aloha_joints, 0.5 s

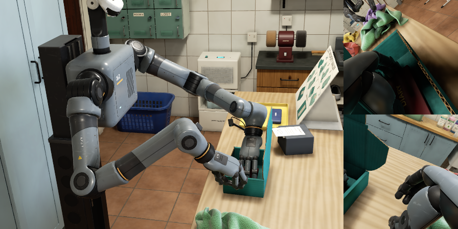R joints 7 38 4 120 45 -81 30, 554 -302 962, 1 31 -95, 100 -5 0, 32, tips 17 22 123, 26 71 125, 6 71 124, -13 40 67. L joints 57 23 -54 76 84 -63 -43, 585 -75 860, 1 -3 -100, 4 100 -3, 96, tips 17 14 121, 29 -103 124, 6 -104 125, -18 -104 121. Torso joints 657. Base. Camera 703 -1454 1688, -25 89 -39, 97 24 -5
[0.991, 0.401, -0.951, 1.327, 1.458, -1.098, -0.749, 1.00, 0.017, 0.014, 0.121, 0.029, -0.103, 0.124, 0.006, -0.104, 0.125, -0.018, -0.104, 0.121, 0.125, 0.663, 0.062, 2.097, 0.783, -1.419, 0.518, 0.34, 0.017, 0.022, 0.123, 0.026, 0.071, 0.125, 0.006, 0.071, 0.124, -0.013, 0.040, 0.067, 0.657, 0.000, 0.000, 0.000]

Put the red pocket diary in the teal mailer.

[0.991, 0.402, -0.951, 1.328, 1.458, -1.098, -0.748, 1.00, 0.016, 0.020, 0.118, 0.029, -0.110, 0.121, 0.006, -0.111, 0.123, -0.018, -0.111, 0.119, 0.124, 0.663, 0.062, 2.098, 0.783, -1.419, 0.518, 0.34, 0.016, 0.022, 0.123, 0.025, 0.071, 0.125, 0.006, 0.071, 0.124, -0.013, 0.041, 0.066, 0.657, 0.000, 0.000, 0.000]
